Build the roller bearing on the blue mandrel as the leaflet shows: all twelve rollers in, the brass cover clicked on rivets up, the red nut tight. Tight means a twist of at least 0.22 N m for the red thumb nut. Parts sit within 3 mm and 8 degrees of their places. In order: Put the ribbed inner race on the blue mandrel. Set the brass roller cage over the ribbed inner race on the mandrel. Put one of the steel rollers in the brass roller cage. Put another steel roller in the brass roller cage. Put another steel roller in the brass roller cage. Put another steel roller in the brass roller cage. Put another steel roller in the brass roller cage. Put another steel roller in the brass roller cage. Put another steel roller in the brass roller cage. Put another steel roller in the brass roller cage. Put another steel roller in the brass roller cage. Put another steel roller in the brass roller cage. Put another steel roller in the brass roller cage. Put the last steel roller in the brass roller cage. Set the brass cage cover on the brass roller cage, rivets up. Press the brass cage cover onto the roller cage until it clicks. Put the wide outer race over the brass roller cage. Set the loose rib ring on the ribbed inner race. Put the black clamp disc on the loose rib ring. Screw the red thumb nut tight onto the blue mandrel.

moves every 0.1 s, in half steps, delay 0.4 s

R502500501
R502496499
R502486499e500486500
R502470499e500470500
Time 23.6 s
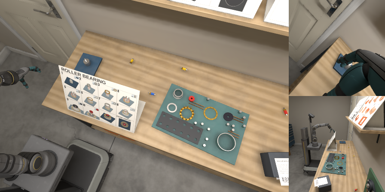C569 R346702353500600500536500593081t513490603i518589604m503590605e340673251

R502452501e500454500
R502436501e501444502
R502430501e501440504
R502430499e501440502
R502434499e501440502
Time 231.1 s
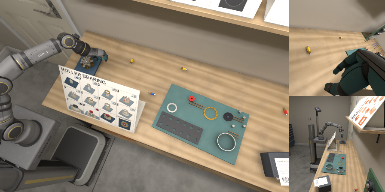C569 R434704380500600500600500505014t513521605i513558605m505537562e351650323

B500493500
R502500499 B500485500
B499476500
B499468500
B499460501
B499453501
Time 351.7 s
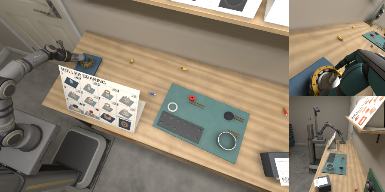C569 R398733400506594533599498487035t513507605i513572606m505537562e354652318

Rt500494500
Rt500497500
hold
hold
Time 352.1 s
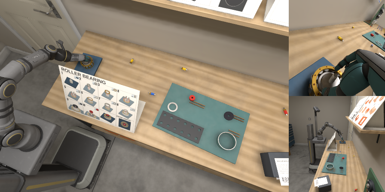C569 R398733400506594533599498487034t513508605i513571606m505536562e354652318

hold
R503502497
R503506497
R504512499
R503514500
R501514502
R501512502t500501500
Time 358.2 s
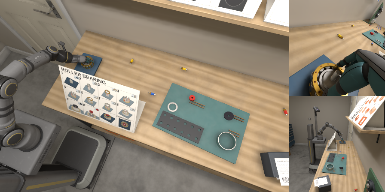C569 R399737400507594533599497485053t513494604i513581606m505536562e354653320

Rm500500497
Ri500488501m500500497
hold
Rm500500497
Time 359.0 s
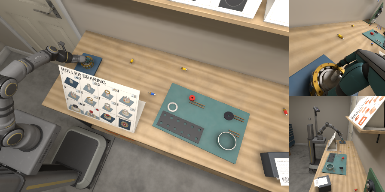C569 R399737400507594533599497485049t513496605i512580606m505537556e354653320

R500500500500490500500t500512502i500488501m500500498
R500500500500484500500
R500500500500482500500
Rm500501499
hold
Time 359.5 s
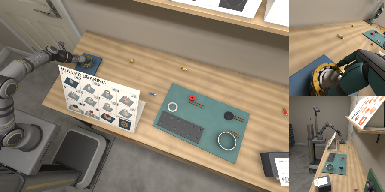C569 R399737400507594533599497487049t513497605i513580606m505537554e354653320

hold
hold
hold
Rt499506501i501494501
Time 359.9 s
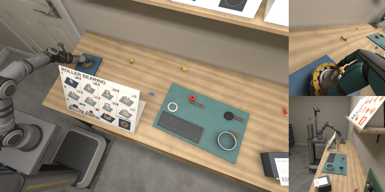C569 R399737400504594534600497495050t514497605i512580606m505537553e354652319

Rt499500500i500499500
Rt500499500i500501500
Rt500499500i500501500
Rt500498500i500502500
Ri500502500
hold
Rt500498499i501502499m500499503
Rt499498499i501503499m500500505
Rt499498499i501504499m500500506
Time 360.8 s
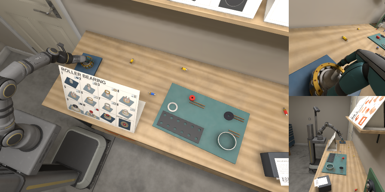C569 R398737400504594534600497495054t514494605i512584605m505538553e354652318

Rt499498500m500500505
Ri500504499m500499504
Rt500499500
Rm500500502
hold
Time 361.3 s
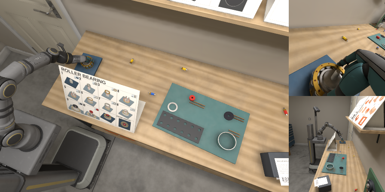C569 R398737400504594534600497495057t513492604i513585605m505537558e354652318

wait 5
R502496499t500499500i500501500
R502488499
R502470499
R503448500
R508416501494498499500
R522392498488498502500
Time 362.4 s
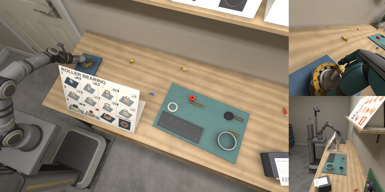C569 R398736400504594534600497495060t513490603i513588604m505537562e354652318

R553384492480496501500e516492476
R587388485474496503500
R620410473468496503500
R639430458467494504500
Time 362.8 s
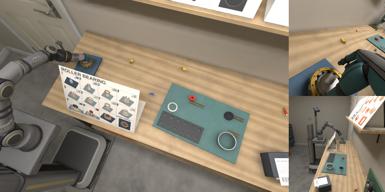C569 R399729400504594533600497495060t513490603i513587604m505537562e353649315

R641446435467494504500
R633454416468494503500
R614458403473496502500
R595464401477496501500
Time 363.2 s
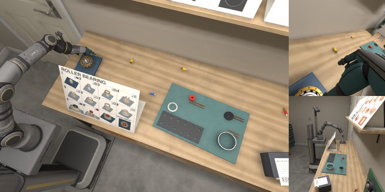C569 R411713397503598520600498497060t513490603i513587604m505537562e358651314

R572470412
R554476430
R533484455
R518492475
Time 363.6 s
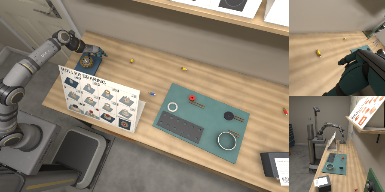C569 R431706385500600505600500500060t513490603i513587604m505537562e364653312

hold
hold
hold
hold
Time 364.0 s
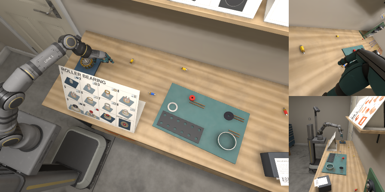C569 R438702374500600500600500501060t513490603i513587604m505537562e365652308

hold
B500496500
B500489500
B500479500
B500470500
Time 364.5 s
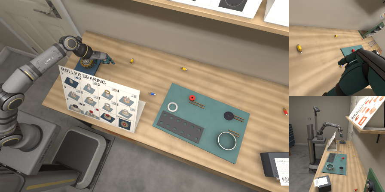C569 R439702373500600500600500501060t513490603i513587604m505537562e365652308

B500461500
B499453500
B499446500
B499440499
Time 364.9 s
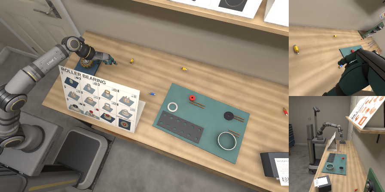C569 R445702371500600500600500501060t513490603i513587604m505537562e372652305

B500435499
B500430500
B500426500
B499424500
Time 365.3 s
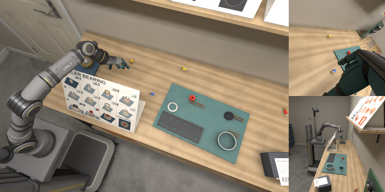C569 R465702363500600500600500501060t513490603i513587604m505537562e391652298

B499423499
B499423499
B499423499
B499425500
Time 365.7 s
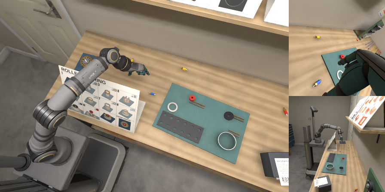C569 R492702353500600500600500501060t513490603i513587604m505537562e418652288

B500429500
B500434500
B500439500
B499445500
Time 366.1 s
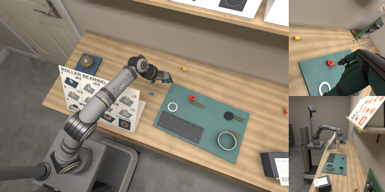C569 R521702342500600500600500501060t513490603i513587604m505537562e447652277

B499452500
B499459499
B500467499
B500476500
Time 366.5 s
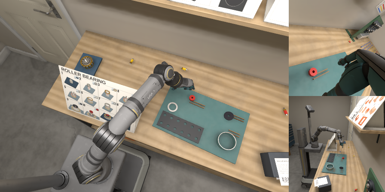C569 R544702333500600500600500501060t513490603i513587604m505537562e470652268

B500486500
hold
hold
hold
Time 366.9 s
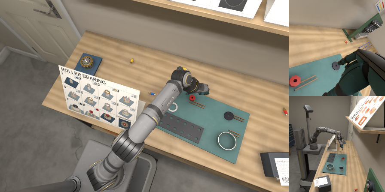C569 R558702328500600500600500501060t513490603i513587604m505537562e483652263

hold
hold
R513510481
R528524458
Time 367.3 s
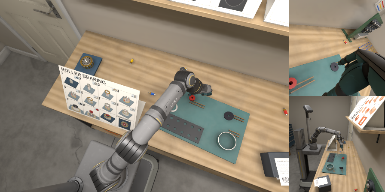C569 R558702327500600500600500501060t513490603i513587604m505537562e484652262

R549542425
R569556398
R582568377
R592576363
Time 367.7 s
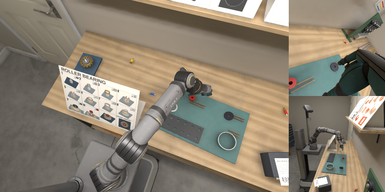C569 R560703325500600500600500501060t513490603i513587604m505537562e484651261

R595580355
R595582355
R594580359
R584576370
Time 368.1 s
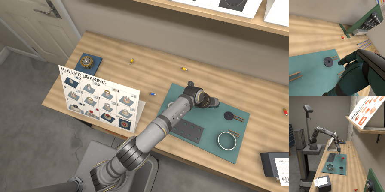C569 R570712309500600500600500501060t513490603i513587604m505537562e486650255

R569566395500502500500e545530460
R550554422
R530536454
hold
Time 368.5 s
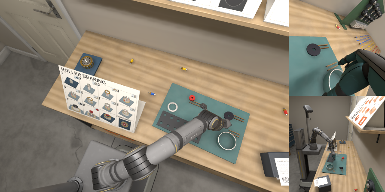C569 R584724288500600500600500501060t513490603i513587604m505537562e493653249

hold
R502502499
hold
hold
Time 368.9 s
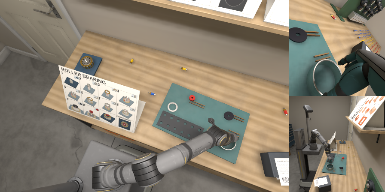C569 R590731278500600500600500500060t513490603i513587604m505537562e497657245

hold
Rt500497499i501505498m500501504
Rt500490496i502513494m499510521
Rt500484491i504517491m498539535
Rt499483488i504519486m498566525
Rt499488490i503514489m499564507
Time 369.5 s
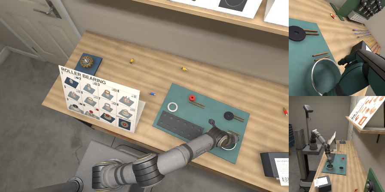C569 R591732278500600500600500500061t513489603i513588604m505537563e498657245

Rt499494493i502508492
hold
hold
R503520500t501499499
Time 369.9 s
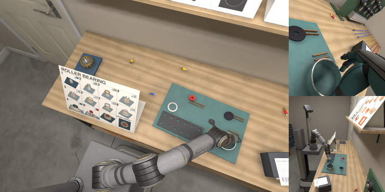C569 R591732278500600500600500500081t512471592i517607593m503595597e498657245

R506538501
R507556502
R506556501
R503544503
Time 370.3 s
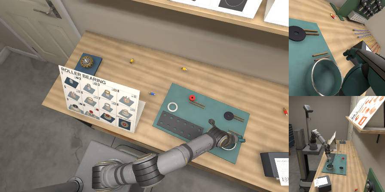C569 R591732278500600500600500500081t512469589i518610590m503610591e498657245

hold
hold
hold
hold
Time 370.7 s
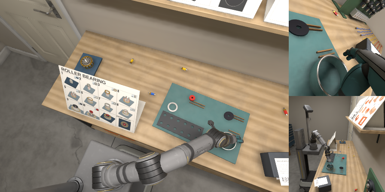C569 R592740278500600500600500500081t513469589i518610590m503610591e500660246

hold
Rt500505504i500494504m500496504
hold
Rt500504504i500495504m500495504
Ri500497503m500494504
Rt500501502i500497503m500495504
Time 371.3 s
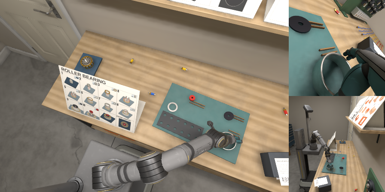C569 R592741278500600500600500500081t513469589i518610590m503610591e501660247

Rt500502501i500496503m500495503
Rt500503502m500495504
Rt500503502i500500499m500499500
Ri500501500
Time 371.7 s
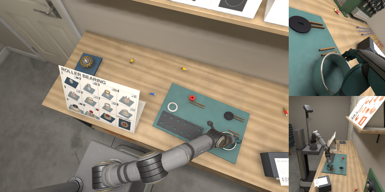C569 R592741278500600500600500500081t513474593i518604595m503603597e501660247

Rt500503502
Rt500503502i499500500
Rt500503502i500499500
Rt500503502
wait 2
Rt500502501
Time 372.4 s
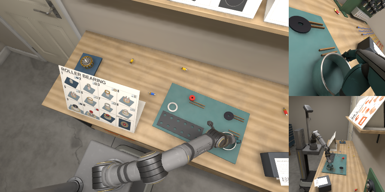C569 R592741278500600500600500500081t513481599i518603595m503602598e501660247

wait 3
Rt500501500
hold
Rt500503501i500495503m500497501
Rt500514504i499489505m500493502
Rt501526506i499482507m500489503
Rt501527505i499482506m500490503
Rt501521502i499485504m500492502
Ri499485504
Rt501519500i499484504m501492502
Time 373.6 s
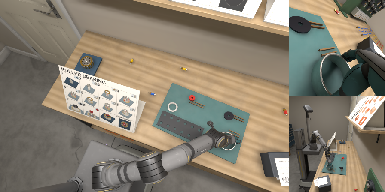C569 R592741278500600500600500500081t513495603i518596599m503597599e501660247

Rt501521500i499482505m501490503
Rt500522500
Ri499482505m500490503
hold
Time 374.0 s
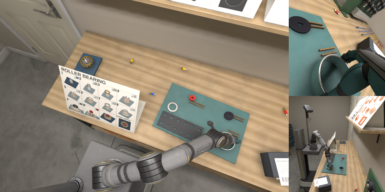C569 R592741278500600500600500500081t513498604i518594599m503595600e501660247

hold
R497478500
R497452500
R498410501t501525500i499481505m501489503
R494376505t501534501i499476507m501485504
R474358525
R447360552
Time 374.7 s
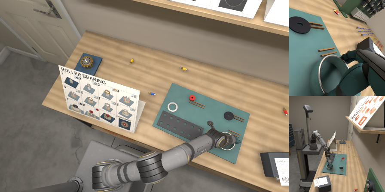C569 R592740278500600500600500500081t513497604i518593601m503593602e500660246

R416388583
R393420605e433456522
R377448621e435462525
R371460626m501487502
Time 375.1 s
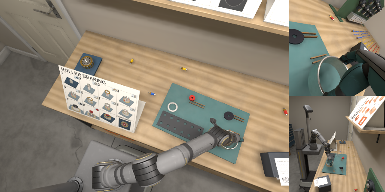C569 R590724279500600500600500500081t513495605i518593602m503592604e494654245

R369466627
R368468629
R369468627
R368468629
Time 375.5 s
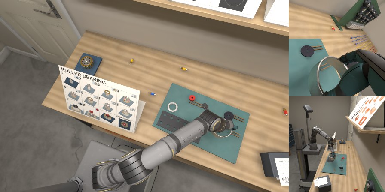C569 R575711295500600500600500500081t512495605i518593603m503592604e484647249

R371468629500498500500t502536500m500487501
R369468630
R369468630
R369470627
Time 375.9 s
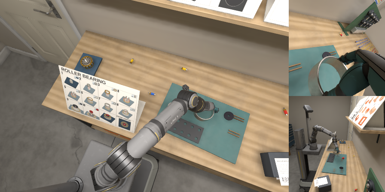C569 R556707314500600500600500500081t512495605i518593602m503592605e478645254

R376472620
R387474608e494534568
R407478588
R430482566t502537500m501488501
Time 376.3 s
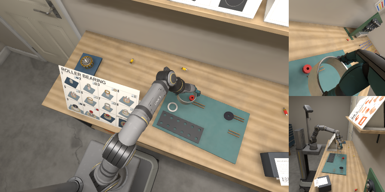C569 R537702334500600500600500501081t513495605i518593602m502592605e475647262

R457488542
hold
hold
hold
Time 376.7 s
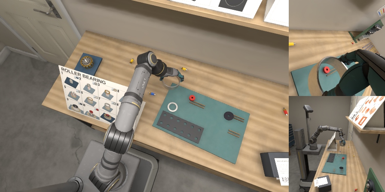C569 R520699350500600500600500501081t513495605i518593602m502592605e474652272

hold
hold
Rt500537500m502489501 B500502500
B500507500
